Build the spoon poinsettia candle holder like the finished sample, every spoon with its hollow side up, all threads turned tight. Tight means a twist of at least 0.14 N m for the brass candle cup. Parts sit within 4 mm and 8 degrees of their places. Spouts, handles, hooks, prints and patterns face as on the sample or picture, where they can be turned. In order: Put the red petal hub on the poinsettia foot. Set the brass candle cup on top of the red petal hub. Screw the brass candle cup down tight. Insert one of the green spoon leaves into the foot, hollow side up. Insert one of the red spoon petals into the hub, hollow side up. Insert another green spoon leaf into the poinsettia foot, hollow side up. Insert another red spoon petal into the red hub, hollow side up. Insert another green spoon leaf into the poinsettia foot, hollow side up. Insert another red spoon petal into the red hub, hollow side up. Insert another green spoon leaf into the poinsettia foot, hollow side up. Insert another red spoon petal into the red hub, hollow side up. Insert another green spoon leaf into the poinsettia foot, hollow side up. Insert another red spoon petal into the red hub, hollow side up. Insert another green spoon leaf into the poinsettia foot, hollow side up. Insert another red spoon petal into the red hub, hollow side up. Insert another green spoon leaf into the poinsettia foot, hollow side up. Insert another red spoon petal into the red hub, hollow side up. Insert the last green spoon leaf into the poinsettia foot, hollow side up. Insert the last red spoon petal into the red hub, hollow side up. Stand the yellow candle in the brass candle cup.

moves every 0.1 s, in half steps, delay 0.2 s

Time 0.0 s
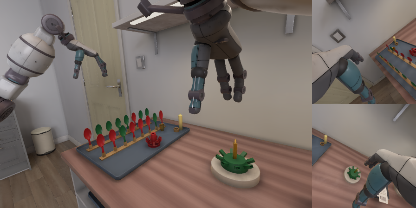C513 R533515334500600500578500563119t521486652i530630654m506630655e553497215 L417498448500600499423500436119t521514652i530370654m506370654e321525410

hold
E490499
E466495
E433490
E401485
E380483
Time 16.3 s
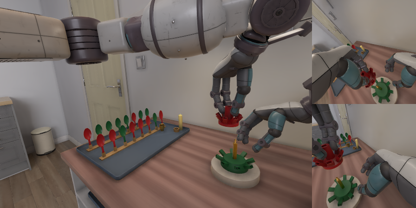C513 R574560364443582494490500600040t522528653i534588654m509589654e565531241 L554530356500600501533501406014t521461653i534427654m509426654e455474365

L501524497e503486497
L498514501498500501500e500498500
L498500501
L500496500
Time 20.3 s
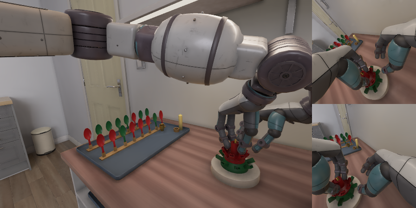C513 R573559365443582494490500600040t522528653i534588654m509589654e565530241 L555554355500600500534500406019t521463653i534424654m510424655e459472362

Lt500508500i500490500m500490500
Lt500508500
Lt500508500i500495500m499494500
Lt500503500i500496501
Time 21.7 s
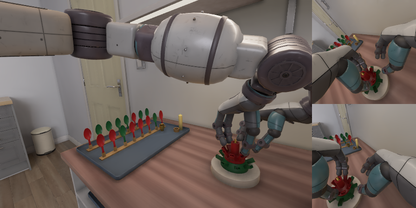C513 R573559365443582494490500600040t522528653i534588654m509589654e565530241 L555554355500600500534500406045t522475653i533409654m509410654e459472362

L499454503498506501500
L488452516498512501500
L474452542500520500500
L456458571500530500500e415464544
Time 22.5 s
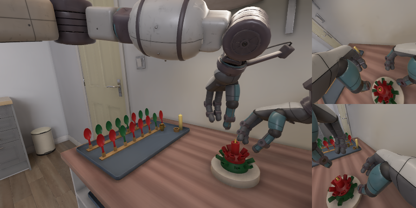C513 R573559365443582494490500600040t522528653i534588654m509589654e565530241 L547537369500600500512500401045t521475653i533409654m510410654e441460371

L431500612499542498500e370504533
L431504612499542498500e374510526
L429508613499544498500e378520520
L429516611500544500500e387524513
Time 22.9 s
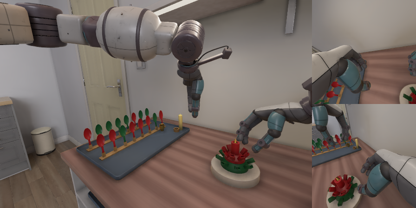C513 R573560365443582494490500600040t522528653i534588654m509589654e565530240 L530536396500600500476499403045t521475653i533409654m510410654e407460381

L431522612499542498500e399526507
L435528611499542498500e413528503
L434532609501542497500e427530500
L441540597501538497500e443534499
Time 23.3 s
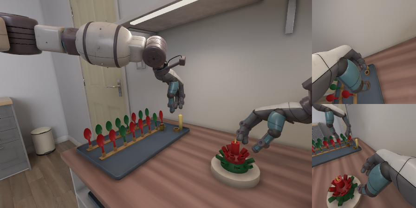C513 R573559365443582494490500600040t522528653i534588654m509589654e565530240 L516539417499600499450499414045t521475653i533409654m510410654e390464383

L454548578499532498500e464532499
R500504500500500500500 L470554552499524498500
L487544525501514497500
R502498499 L496530508502508499500
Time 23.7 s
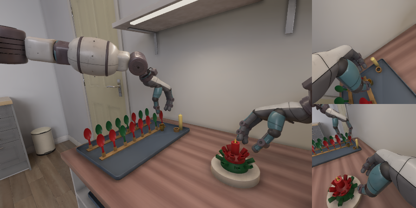C513 R573559365443582494490500600040t522528653i534588654m509589654e565530240 L504547437499600500427499431045t521475653i533409654m510410654e378470383

L498514501
L500502500500500500500
hold
hold
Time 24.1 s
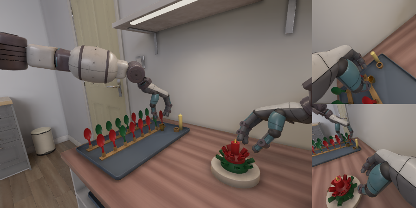C513 R573559365443582494490500600040t522528653i534588654m509589654e565530240 L502554441500600500422500437045t521475653i533409654m510410654e377474383

L501516497t500497500i500502500m499504500
L501532496t500495500i500504500m499505500
L500542494m500505500
L501542496t500496500i500504500m500505500e504514501
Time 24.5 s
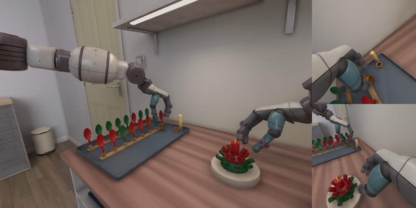C513 R573559365443582494490500600040t522528653i534588654m509589654e565530240 L502557440500600500422500437040t522472653i533411654m509413655e378476383

L501538497t500496500i500504500m500505500e506506500
L502530499t500496500i500504500m500505500
L502524499t500496500i500504500m500505500
L499524498t500496500i500504500m500505500
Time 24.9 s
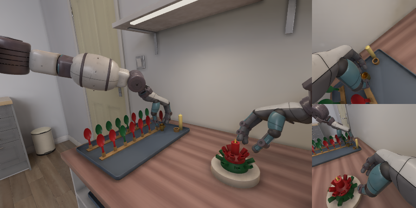C513 R573559365443582494490500600040t522528653i534588654m509589654e565530240 L502564440500600500422500437030t522468653i533416654m509419655e379477383

L498514501t500496500i500504500m500499500
Lt499500500i500504500
Li500504501
Li500504500
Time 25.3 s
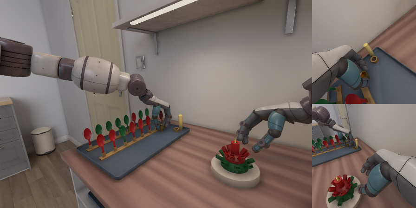C513 R573559365443582494490500600040t522528653i534588654m509589654e565530240 L502568439500600500422500437023t522464654i533421654m509421655e380479383

Li500505500
Lt500498500i500502500m500501500
Lt501494499i500502499m500502499
Lt501493499
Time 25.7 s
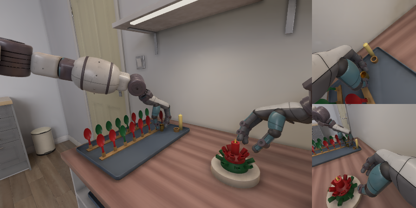C513 R573559365443582494490500600040t522528653i534588654m509589654e565530240 L502568439500600500422500437023t521466653i534425655m509420655e380479383

Li500503499m500503499
hold
L500498500t501494499i499505499
L500484500t501492498m500503499
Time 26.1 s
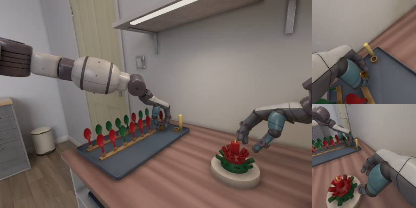C513 R573559365443582494490500600040t522528653i534588654m509589654e565530240 L502568439500600500422500437020t521463653i534425655m509422654e380479383

L500470500
L501460497500494500500i499505498
L504458494500488500500
L513452481500478500500e506472500
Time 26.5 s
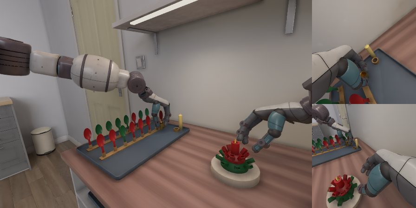C513 R573559365443582494490500600040t522528653i534588654m509589654e565530240 L502564439500600500423500437019t521463653i534425655m509422654e379478383

L523450465500468500500e517468501
L533448447500458500500e530468501
L540452435500450500500t501491498i499506499m500504499e542474501
L544454429501448502500t501490498m500505499e563472501
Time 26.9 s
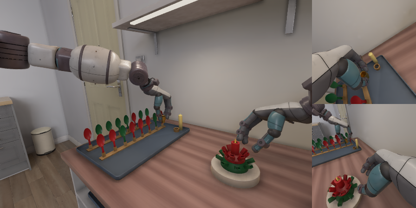C513 R573559365443582494490500600040t522528653i534588654m509589654e565530240 L505554434500600500436500423019t521463653i534425654m509422654e380473383

L547460424499448503500t501489497i499507498e575472499
L549462423501448502500e585474496
L548466421501446502500e598472492
L550466421501446502500t502489497
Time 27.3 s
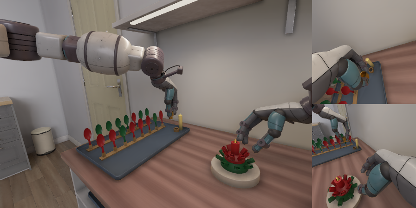C513 R573559365443582494490500600040t522528653i534588654m509589654e565530240 L515545419501600500470500404018t521463653i534426655m509422654e391467383

L550472419499448503500
L552474418499448503500e610486477
L552478418499446503500e617490471
L552478418499446503500e613492466
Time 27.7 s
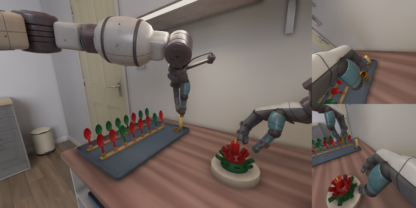C513 R573559365443582494490500600040t522528653i534588654m509589654e565530240 L525538402501600500509500400018t521463653i534426655m509422654e410463381

R499502498 L551482416499448504500e614480457
R492508496e501498497 L553482418499448503500e616454444
R486524490e499518484 L551488416499448503500e617442431
R486528490 L551488416501446502500e612438422
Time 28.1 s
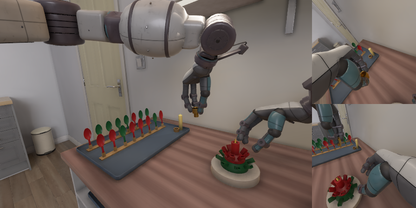C513 R573559365443582494490500600040t522528653i534588654m509589654e565530240 L536533385501600500547500412018t521463653i534426655m509422654e434460374

R486534490 L551494416499446503500e605460422
R492522496 L552496420499448503500e597492429
R497518499 L549508423498452501500e588506434
R500518500 L539524437498458501500e569516446
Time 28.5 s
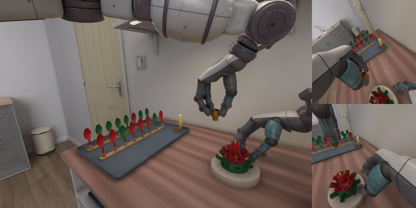C513 R570566363443582495490500600040t522528653i534588654m509589654e564534237 L548531365501600501580500441018t521463653i534426655m509422654e461449355

R503510501 L528526457500466500500e551524463
R498516501 L514536477498478501500e532532481
R496518501 L506532494498490501500
R496518501t496499501 L501520502500496500500
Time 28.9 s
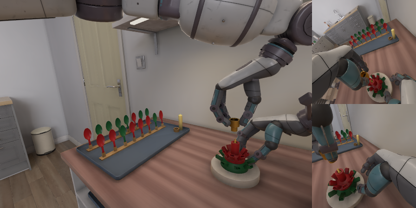C513 R571568362443582494490500600039t524529653i534588654m509589654e564535237 L555537355500600500593500463018t521463653i534426655m509422654e473454347

Lt502492499i499504499
Rt494499501
Lm499504498
Rt493498500 Lt502492498
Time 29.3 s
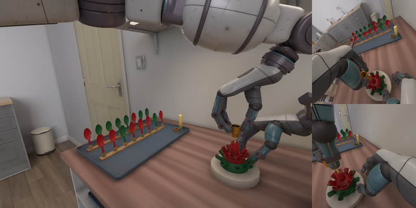C513 R571568363443582494490501600039t525529653i534588654m509589654e564535238 L554539355500600500594500465019t521463654i534425655m509423654e473455347

Rt492498500
L503502503
Rt491498500
L503502503
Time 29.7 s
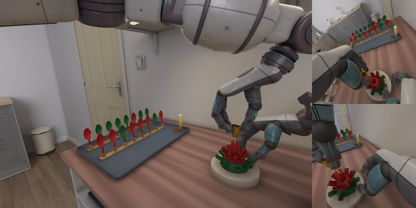C513 R571567363443582494490501600039t524528653i534588654m509589654e564535238 L554539355500600500593500465019t522463654i534425655m509423654e473455347

Rt491498500
hold
Rt491498499
Rt490498499 L503504503499500498500t500492498m500502499
R497520499 L504506505499500496500
Rt490498500 L502510506499500496500
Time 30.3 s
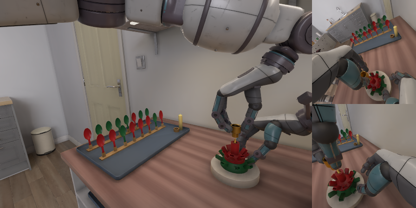C513 R570567363443582494490501600040t523528653i534588654m509589654e564535238 L555539355501600500593500464019t522463654i534425655m509423654e473456347

Rt490498500 L501512504501500496500
Rt489497500 L503514503
L503512501
L503514501
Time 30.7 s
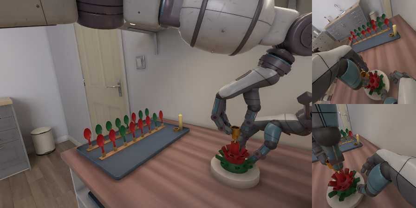C513 R570567363443582494490501600040t523528653i534588654m509589654e564535238 L555541355503600501593497465019t521463653i534425655m509422654e472456348

L503516501
Rt489497500 L503512503
hold
L501506502t501491498i499505498m500503499
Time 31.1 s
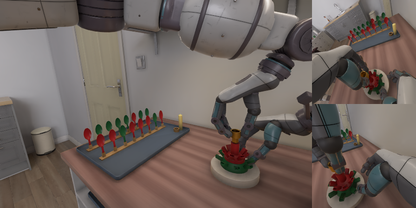C513 R570567363443582494490501600040t522528653i534588654m509589654e564535238 L555543355503600501593497465019t521463653i534425655m509423654e472458348

Lt501492498
Rt488497499 Lt500491498
L503504503499518503500t501489497m500503499
L505504503500550506500t501488497i499506499m500504499e494478500
L504506501500580506500
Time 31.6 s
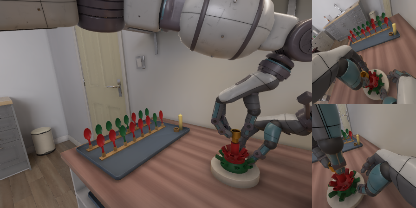C513 R570567363443582494491501600040t522528653i534588654m509589654e564535238 L555543355503600501593497463018t521463653i534426654m509423654e472458348

L503504501501602502500e455446525
Rt488497500 L501506502500612500500i499506498
L501506502500614500500e418482560
Rt488496500 L501506502500614500500
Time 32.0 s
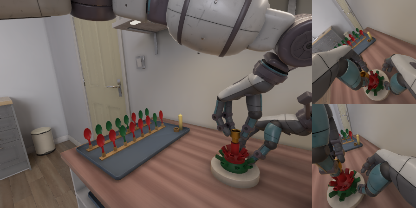C513 R570567363443582494491501600040t522528653i534588654m509589654e564535238 L555543355500600500554500416018t521463653i534426655m509423654e468450351

R500522500502500499500 L501506502497614499500e398486562
L501504502497604499500
L501504502499586498500e417496543
L501504502499558498500
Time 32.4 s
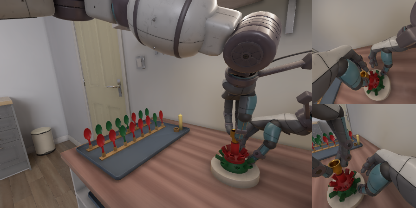C513 R570567363443582494491501600040t521528654i534588654m509589654e564535238 L555543355499600500465500406018t521463653i534426655m509423654e445446365

L501504502497528499500
Rt489496499
hold
hold
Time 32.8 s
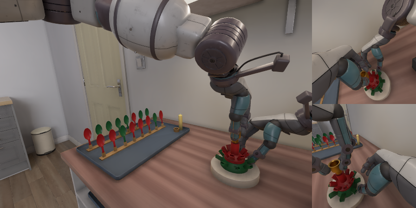C513 R570567363443582494491501600040t521528654i534588654m509589654e564535238 L555543355500600501441500419018t522462653i534426655m509423654e438446369

L501504504500532500500
Rt489495499 L501504502500566500500e445510526
Rt489495499 L499504503497574499500e445508524
L501504502497568499500e458494513
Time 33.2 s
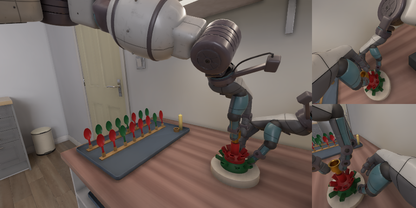C513 R570567363443582494491501600040t521528653i534588654m509589654e564535238 L555543355500600501429500430018t521462653i534426655m509423654e436447370

L501504502498564501500e469490508
L501504502498560501500
L503504503497556499500
L503502503497552499500
